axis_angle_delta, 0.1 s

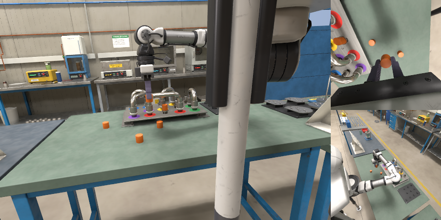R 562 263 167, -1 1 -100, -100 4 1, 28. Base. Camera -150 311 313, 95 -15 -29, -17 -98 -6

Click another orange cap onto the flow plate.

position: 5.4 -1.5 1.1; rotation: -0.55 -0.60 -0.59 0.7; gripper: 1.7
base: 0.0 0.0 0.0
